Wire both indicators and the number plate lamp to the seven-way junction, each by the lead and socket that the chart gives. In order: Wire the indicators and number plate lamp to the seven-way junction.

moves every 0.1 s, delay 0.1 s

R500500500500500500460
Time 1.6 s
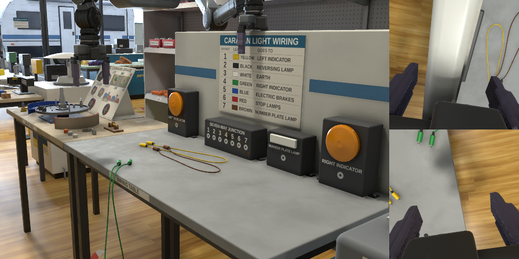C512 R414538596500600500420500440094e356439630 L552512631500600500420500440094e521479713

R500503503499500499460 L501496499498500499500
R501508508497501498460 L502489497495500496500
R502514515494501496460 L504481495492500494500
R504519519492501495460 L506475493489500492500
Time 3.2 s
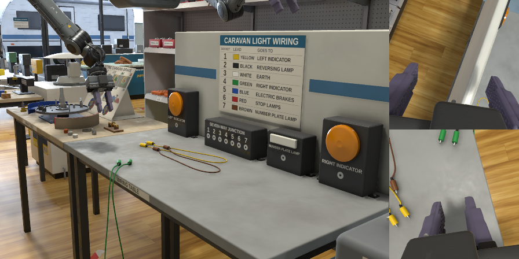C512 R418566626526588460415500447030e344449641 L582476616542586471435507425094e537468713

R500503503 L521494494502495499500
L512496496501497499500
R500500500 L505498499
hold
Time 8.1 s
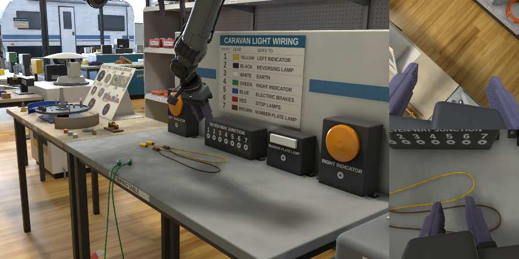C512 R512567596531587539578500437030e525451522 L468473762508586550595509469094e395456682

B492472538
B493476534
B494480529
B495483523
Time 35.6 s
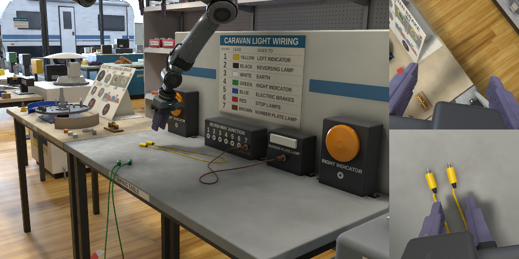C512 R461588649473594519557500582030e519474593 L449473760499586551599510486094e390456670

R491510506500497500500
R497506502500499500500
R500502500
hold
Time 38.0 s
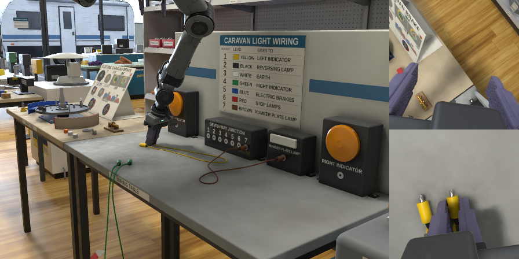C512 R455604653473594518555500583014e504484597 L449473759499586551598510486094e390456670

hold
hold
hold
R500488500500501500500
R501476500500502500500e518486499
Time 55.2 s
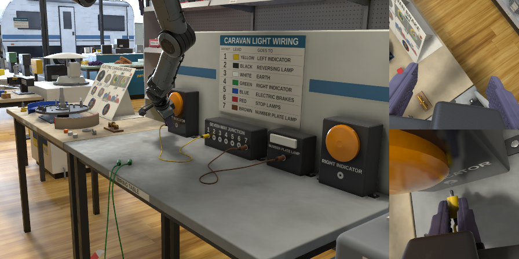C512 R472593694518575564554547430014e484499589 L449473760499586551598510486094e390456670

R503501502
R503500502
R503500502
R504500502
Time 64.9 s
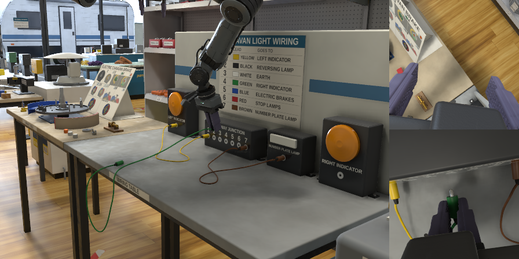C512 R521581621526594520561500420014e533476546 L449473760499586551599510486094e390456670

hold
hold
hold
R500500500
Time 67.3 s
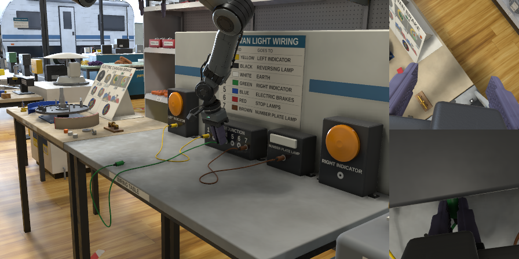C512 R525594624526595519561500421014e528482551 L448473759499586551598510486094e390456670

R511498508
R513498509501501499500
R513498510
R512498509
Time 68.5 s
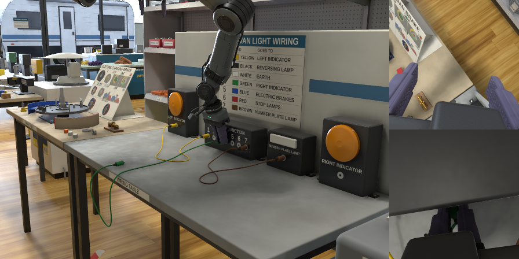C512 R526594625526594520560500420014e528481552 L449473760499586551599510486094e390456670

R498501498500500500517
hold
hold
hold
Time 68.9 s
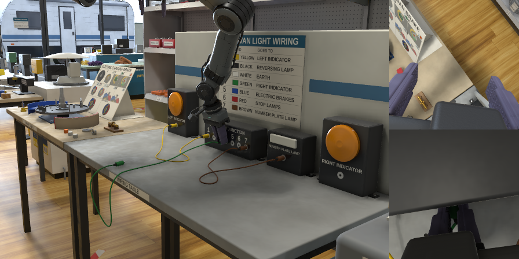C512 R526594625526594520560500420021e528481552 L449473760499586551599510486094e390456670

R498500499
hold
R498494499
R493484495
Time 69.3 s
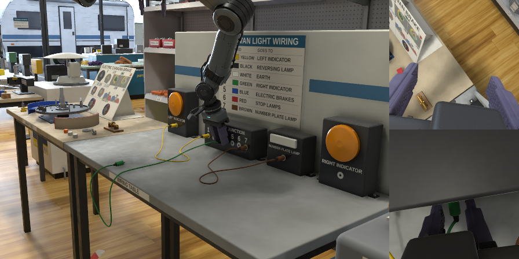C512 R525593625526594520560500420031e528481551 L449473760499586551598510486094e390456670

R486475489502499501500
R478470482506498502500
R470470477510497502500
R465474474514496503500
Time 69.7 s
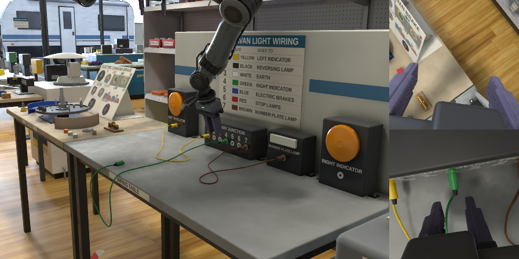C512 R516581618524593529562508422031e533473539 L449473760499586551599509486094e390456670

R462477473516495504500e508475467
R462478472516495503500
R462478473516496503500
R461480472516496503500
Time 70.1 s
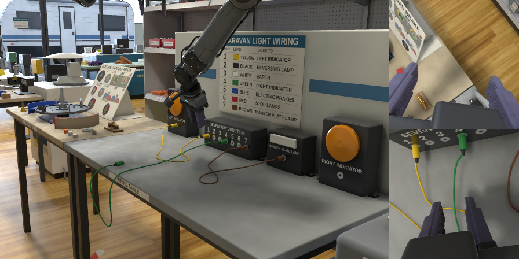C512 R499571605515585551566529431031e535465526 L449473760499586551599510486094e390456670

R461481472515496501500
R460482473514496500500
R459485474513497500500
R458488474511497499500
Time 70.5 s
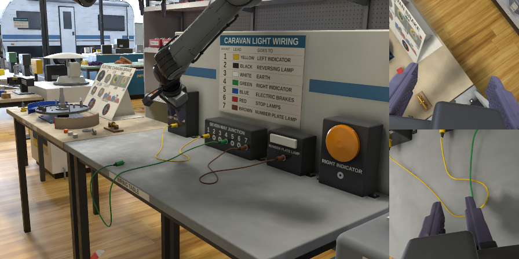C512 R482563593510573568569544442031e530469518 L449473760499586551599509486094e390456670

R456491475509497498500
R454496475507497497500e471529489
R453502477504497495500e466531490
R453508481501498494500e456530483
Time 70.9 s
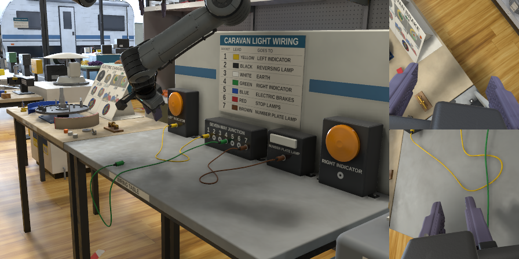C512 R462561582510566575573546450031e517481512 L449473759499586551599510486094e390456670

R454516485496499493500e447526476
R456523488491499491500e441523475
R462528492487499491500e439520480
R468530496485500491500e444520492
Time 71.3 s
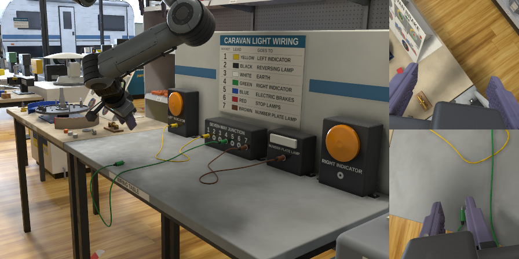C512 R443571576517572567579530447031e493491502 L448473759499586551598510486094e390456670

R475531500484500491500e448519502
R479531503484500492500e448516505
R483530503486500493500e455513510
R488528504488500494500
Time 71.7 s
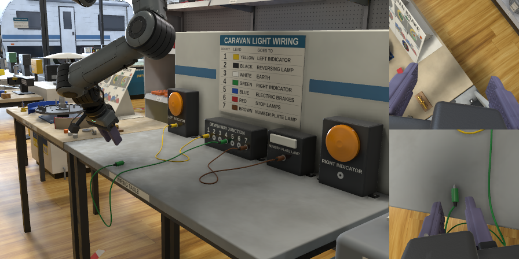C512 R433585576527582550582507443031e470499504 L448473760499586551598510486094e390456670

R495522505492500496500
R500513504
R501506501
hold
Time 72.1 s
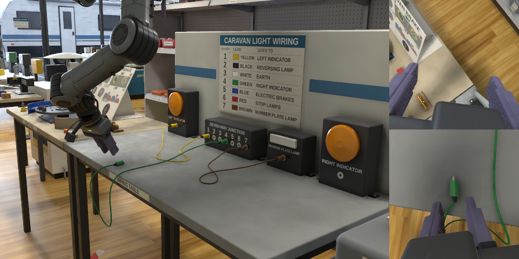C512 R432591578531585544582500443031e464501508 L449473759499586551599510486094e390456670

R500501501
hold
hold
R502505503500503500500
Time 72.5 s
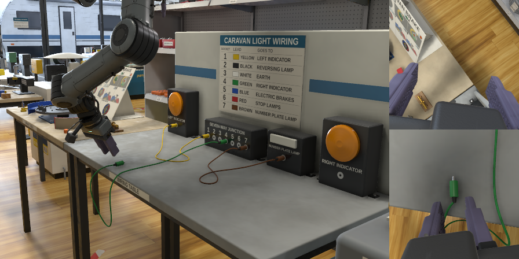C512 R432592578531585544582500443031e465501508 L449473760499586551599510486094e390456670

R504511507500506500500
R505514509500507500500
R506515509500507500500
R506515507499506500500
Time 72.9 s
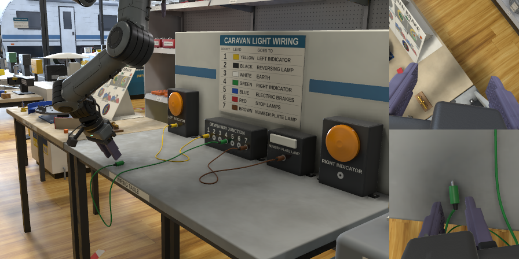C512 R435597581535584540576500435031e460503512 L449473760499586551599510486094e390456670

R505513506
R505510505
R504507503
R502505502
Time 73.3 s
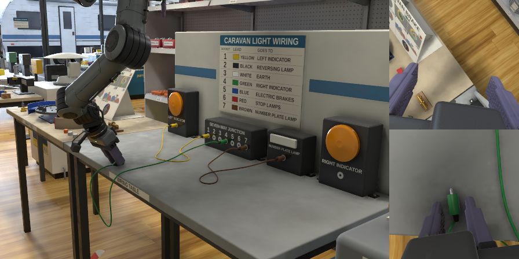C512 R437602584536585539574499433031e459504514 L449473760499586551599510486094e390456670

R501503501
hold
hold
R500500500500500500470
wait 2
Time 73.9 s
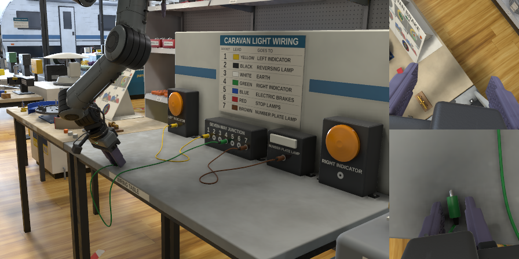C512 R437603584536585539574499433031e459505515 L449473760499586551599510486094e390456670

hold
hold
hold
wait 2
R500487500
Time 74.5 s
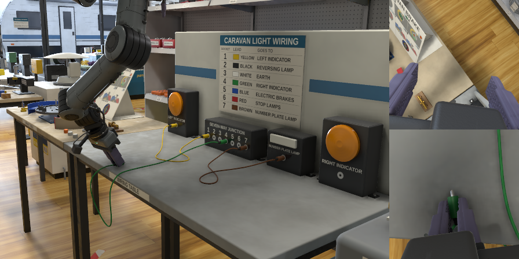C512 R437603584536585539574500433014e459505515 L449473760499586551599510486094e390456670

R503475499e511497491
R518472492499501499500
R535475487498502498500
R546483483497502497500
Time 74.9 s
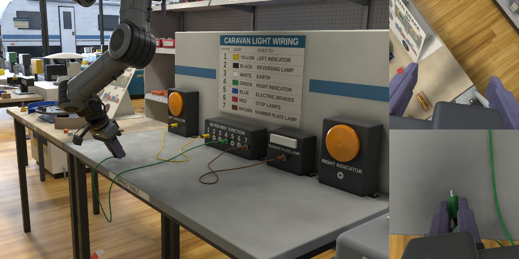C512 R440594583536585538574499433014e464503511 L448473760499586551598510486094e390456670

R551490481497502496500e536487485
R552493480497502496500e538486488
R552494481496502496500
R552495481496502497500
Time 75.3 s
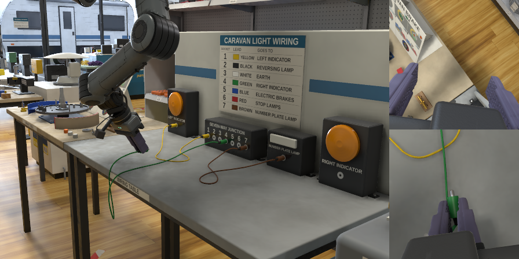C512 R464588574542585532571491430014e483496503 L449473760499586551599510486094e390456670

R551494480497501497500
R552494480497501497500
R551495480496502497500e536477495
R551495481496502497500e536476497
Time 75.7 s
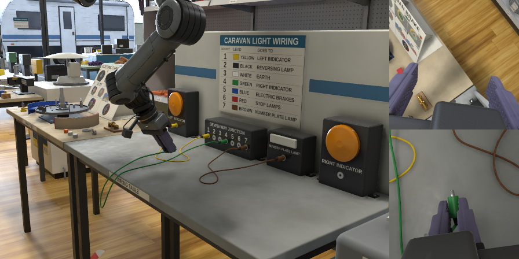C512 R485586567546584528570485430014e495488500 L449473759499586551598510486094e390456670

R551495481497502497500e533474498
R551495480496502496500e531473499
R551496480496502497500
R551496480496502497500
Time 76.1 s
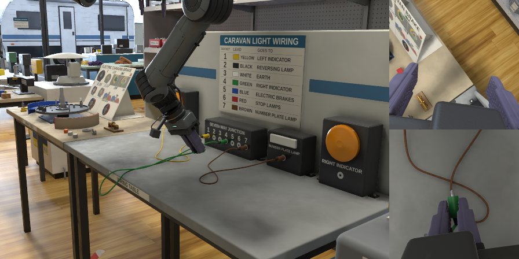C512 R510584557552583521566477429014e513473499 L449473760499586551598510486094e390456670

R552496480496502497500
R551497481497501497500
R551497480497501497500
R550498480496502497500
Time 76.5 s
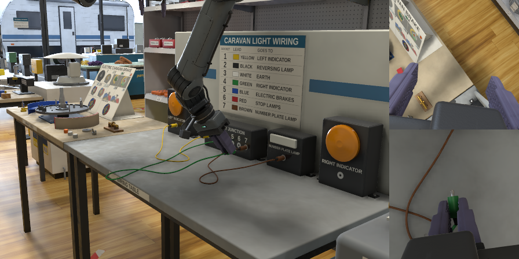C512 R534582549556581515563470428014e523462501 L449473760499586551598510486094e390456670

R551498480496502497500
R551498480496502497500
R551498480496502497500e513486509
R550498480496502497500
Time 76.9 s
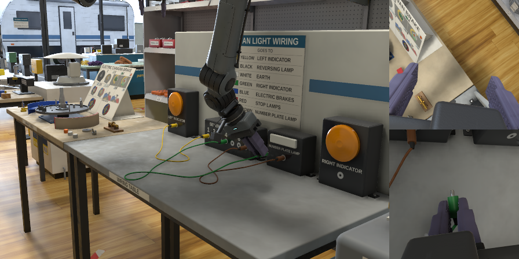C512 R557582540561579509559463429014e529455504 L449473760499586551599510486094e390456670

R551498481496502497500
R551498480496502497500
R550498482497502497500
R542500488497501498500
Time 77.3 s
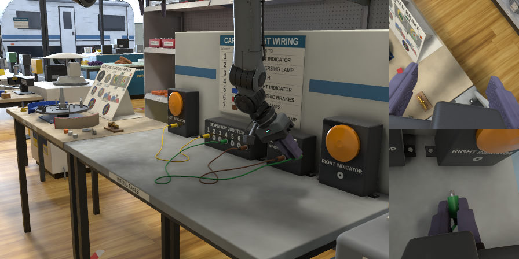C512 R580581532565576503555456429014e531454506 L449473760499586551599510486094e390456670

R532501494498501499500
R520502500499501499500
R511501503
hold
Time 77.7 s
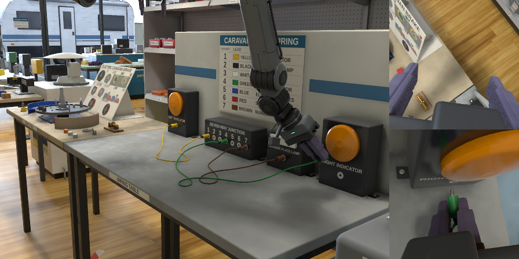C512 R592581530566575500553453429014e530456507 L449473760499586551599510486094e390456670

R501500501
hold
hold
R502507497
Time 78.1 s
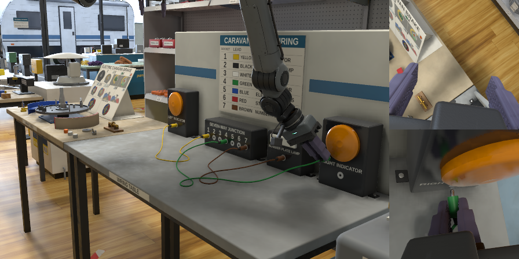C512 R593581531566575500553453429014e530457507 L449473760499586551599510486094e390456670

R504514494
R505518492
R508519491
R510519493
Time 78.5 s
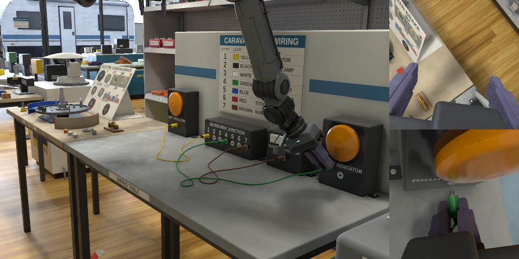C512 R596589528566575500553453429014e526466508 L449473760499586551599510486094e390456670

R509517495
R507511499
R506504502
R505500502
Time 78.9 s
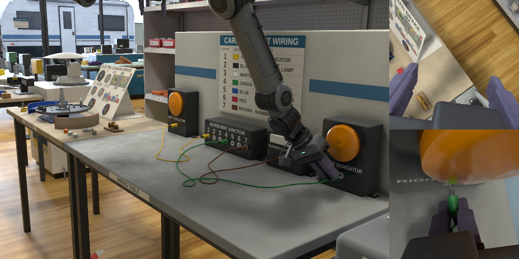C512 R599594527566575500553453429014e523473511 L449473760499586551598510486094e390456670

R503500501
R503500502
R503500503
R504499504
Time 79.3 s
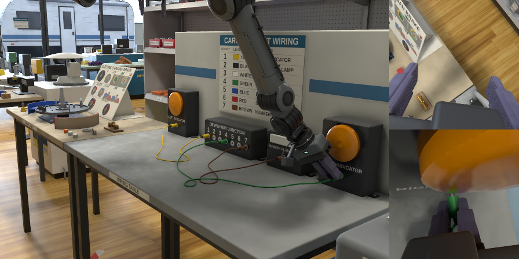C512 R601594528566575500553453430014e523474512 L449473760499586551598510486094e390456670

R505499504
R507498505
R509498507
R512498509
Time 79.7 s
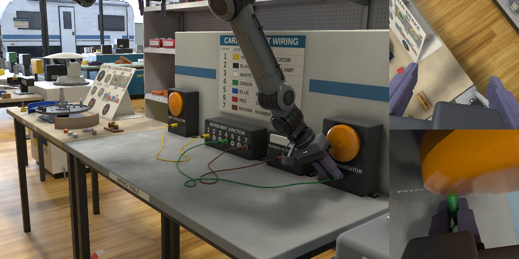C512 R601594528566576499553453430014e523474512 L448473759499586551598510486094e390456670

R514498511
R514498511
R514497512
hold
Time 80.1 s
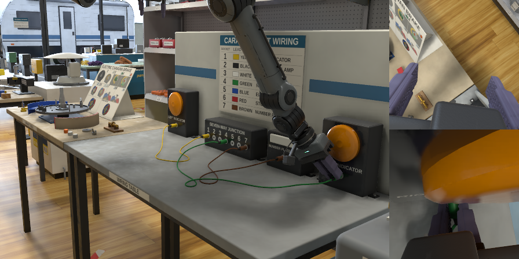C512 R602594528565576498553452430014e524474513 L448474759499586551598510486094e390456670

hold
R511496509
R507497507
R504497504
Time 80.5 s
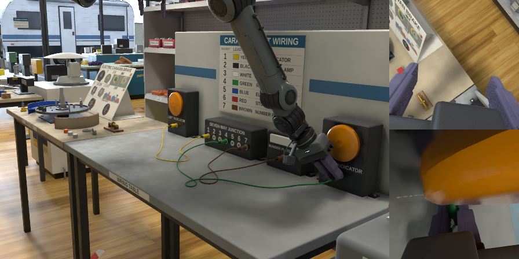C512 R602594528565576498553453430014e524474513 L448473759499586551598510486094e390456670

R501498502
hold
hold
R498498501497503504500
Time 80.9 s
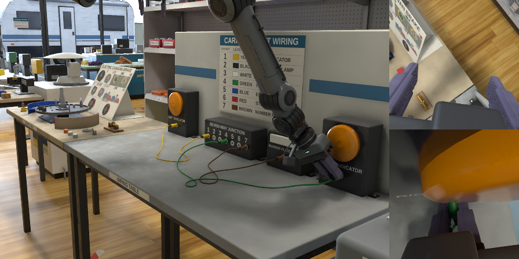C512 R602594528565576499553453430014e523474513 L448473760499586551599510486094e390456670

R495498499494506508500
R494498498496504506500
R495499497
R499500500
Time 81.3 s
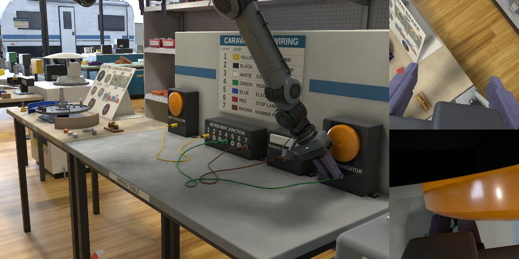C512 R600594527559580491553453429014e525472513 L448473759499586551599510486094e390456670

R503500502
R504499503
R504499503
R505498505
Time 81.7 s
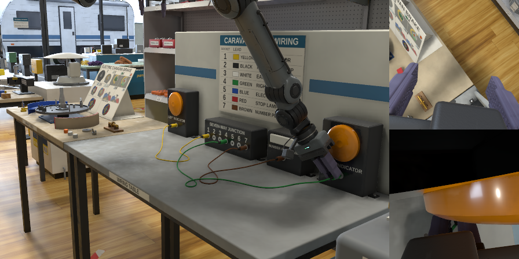C512 R601594528559580490553453429014e526472514 L448473759499586551598510486094e390456670

R507498506
R508498507
R510498508
R511498509
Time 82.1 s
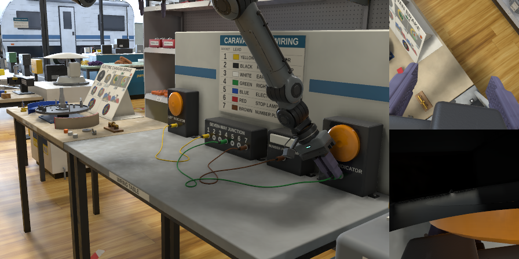C512 R601594528558581490553453430014e526473515 L448473759499586551598510486094e390456670

R513498510
R513498510
R512497510
R508497507e504498506
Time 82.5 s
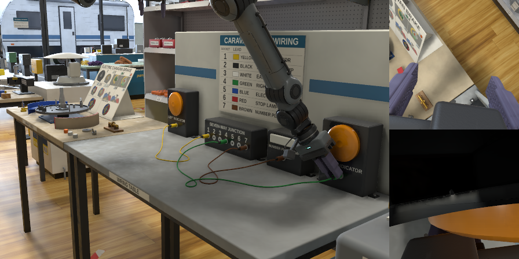C512 R602594529560580491553453429014e525473515 L448474759499586551598510486094e390456670

R504497504
R501498501
R498499499
R497499499
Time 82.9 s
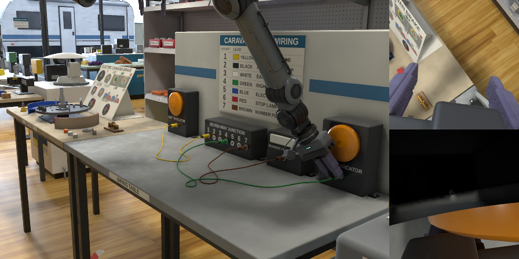C512 R602594529560580491553453429014e526472515 L448473760499586551599510486094e390456670

hold
hold
R498500499500500501517
hold
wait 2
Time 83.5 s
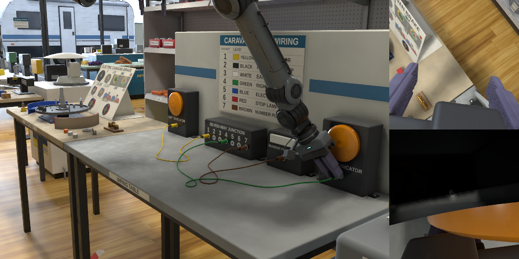C512 R602594529560580491553453429018e526472515 L449473760499586551599510486094e390456670

hold
hold
R496495500
R489487500
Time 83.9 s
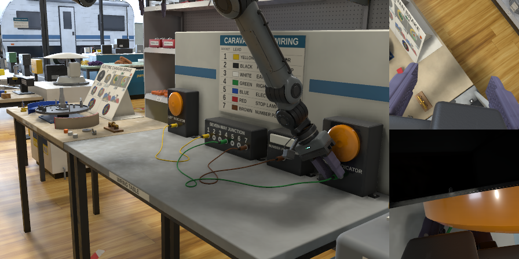C512 R601594528559580491553453429031e526472514 L449473760499586551598510486094e390456670

R482478499
R476471497
R472467495
R472465493
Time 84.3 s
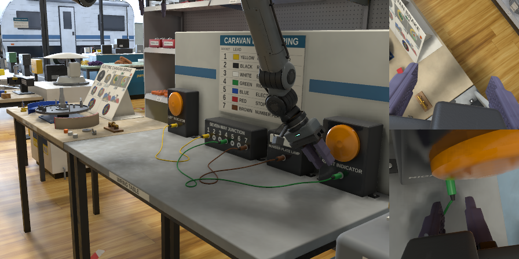C512 R590581527559580491553453429031e533453508 L449473759499586551598510486094e390456670

R474469493500500501540
R479475494
R485482495
R491489496
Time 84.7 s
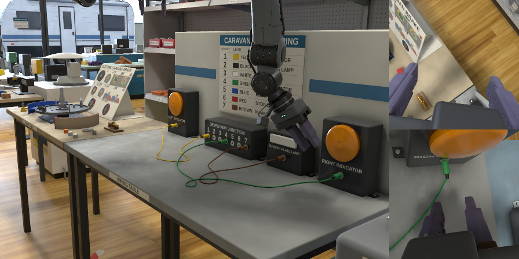C512 R581570524559581491553453429031e539438513 L449473760499586551599510486094e390456670

R496495498
hold
hold
hold
